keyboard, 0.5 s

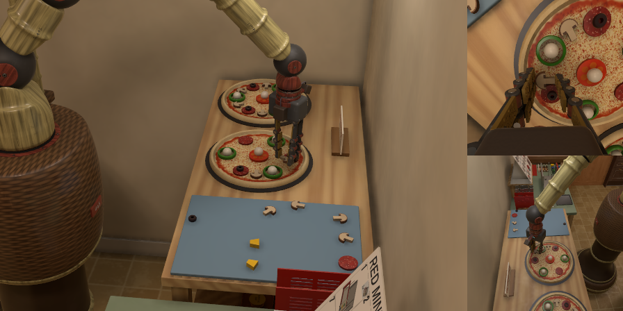R 138 981 1470, 0 100 0, -81 0 59, 34. Base. Camera 1042, 0 56 83, 100 0 0

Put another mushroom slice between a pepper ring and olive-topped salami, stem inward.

> d1 f18 w1 q1 x1
